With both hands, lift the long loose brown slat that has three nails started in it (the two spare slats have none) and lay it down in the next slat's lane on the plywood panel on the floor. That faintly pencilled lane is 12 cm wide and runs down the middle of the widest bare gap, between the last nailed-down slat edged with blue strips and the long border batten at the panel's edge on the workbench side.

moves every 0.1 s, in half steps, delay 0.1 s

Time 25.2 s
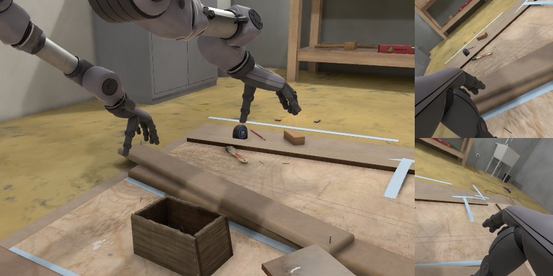C518 R536562484510597520595484528096t515488623i526605624m505606625r484606622l460602603e475494395 L453595521500600501444500417096t515512623i526394624m505394625r484394622l460398603e388492467

hold
Lt500502500i500498499m500499500
Lt500508497i501490495m500494497r500497499l500499500
Lt500517491i502480488m500487492r499489494l499494496
Lt500521487i503475482m500480486r498480487l498489492
Lt500517488i502480483m500481485r498480484l496482485
Lm500488490r499487489l496483484
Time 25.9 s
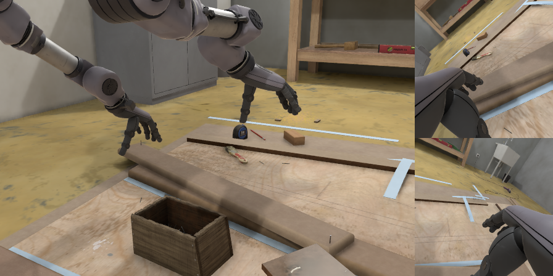C518 R536562484510597520595484528096t515488623i526605624m505606625r484606622l460602603e475494395 L453595521500600501444500417096t515528615i528378616m505381618r483383616l459394601e388492467

Lt500505495m500492493r499494494
Li500498498r499495496l499495494
Ll499496495
Rt500499500i500502499
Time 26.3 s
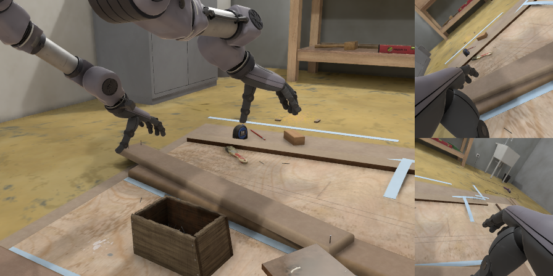C518 R536562484510597520595484528096t515488623i526605624m505606625r484606622l460602603e475494395 L453595521500600501444500417096t515538607i529368605m505367606r481368603l456378585e388492467

Rt500492497i501510495m500506497r500503499l500501500
Rt500483491i502520488m500516491r499509495l499506496 Lr500500499
Rt500478487i503525482m500518488r498519488l497514490
Rt500482487i502520483m500517486r498519486l495520482
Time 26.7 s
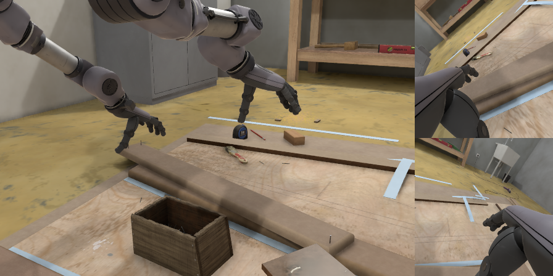C518 R536562484510597520595484528096t515480620i527612622m505613622r484609620l460602603e475494395 L453595521500600501444500417096t515538606i529368605m505366605r481367602l455375582e388492467

Rt500490491r498517486
Rm500509492
Ri500502498r499505494
Ri500499500m500501499r500499500l499503496 Li500501500m500501500r500500501l500501501
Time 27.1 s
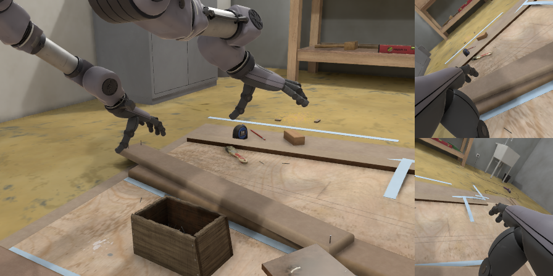C518 R536562484510597520595484528096t515463607i529632605m505631607r481632603l456620588e475494395 L453595521500600501444500417096t515538606i529368605m505366605r481367601l455375582e388492467

R493506490497496499500t500504503i499496504m500495505r501495505l501496504 L488500497503500501500t500498502i499504504m500504504r500504504l501504505
R480516474493492494500t500505503i499492507m500491508r501492508 L469502489506498504500t500494504i499507507m500508507r501507507l501505506
R463530451487486490500t500505504i499491509m500495505r500496504 L443502479510498509500t500492508i499510509m500510509r501506505l501505506
R447542429480478489500t500504504i499495504m500495504r501495504 L417500470512498512500t500495504i499505504m500505504r501505505l501503503
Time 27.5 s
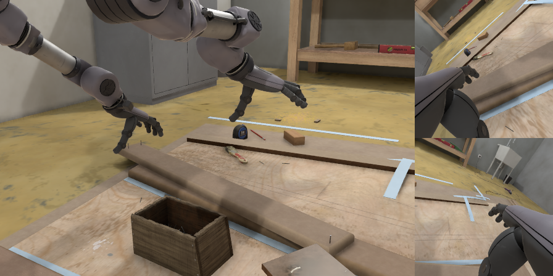C518 R533564480512598517593483533096t515466609i528626610m505626612r482626608l457615593e471494390 L449595520498600504445502416096t515535609i528373609m505372611r482372607l457381590e383494461

R440548417477476488500t500503504i500500499m500499500 L404500465515498513500t500497504i500504503m500504503r501505504
R440548417478476485500t500507504i500497501m500496502 L407498466515498513500t500497502m500501500
R442548421478474485500t500501501i500498501m500498501 L408496470515500513500t500493504i500503502
R445548424477474488500t500503501i500500501m500499500 L412496473513500514500t500498500i500501500
